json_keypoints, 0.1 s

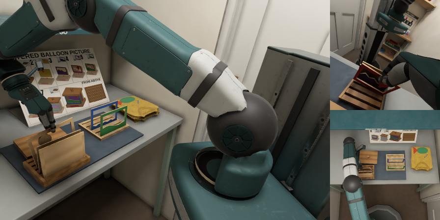R 415 -342 160, -24 -10 -97, -52 85 4, 0, tips 15 38 124, 16 53 126, 7 44 65. Base. Camera 305 258 534, -33 -83 -44, -94 30 15
{"arm": {"points": [443.6, -330.8, 275.7, 420.4, -351.0, 159.3, 410.0, -333.9, 160.1], "thumb": [15.2, 38.0, 124.1], "index": [16.4, 52.6, 125.7], "middle": [6.5, 44.1, 64.6]}, "base": [0.0, 0.0, 0.000]}

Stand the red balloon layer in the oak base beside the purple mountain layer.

{"arm": {"points": [444.0, -331.2, 271.5, 420.4, -351.0, 155.1, 410.0, -334.0, 156.1], "thumb": [15.3, 44.4, 122.2], "index": [17.7, 46.6, 122.9], "middle": [6.5, 44.1, 64.4]}, "base": [-0.1, 0.0, 0.000]}
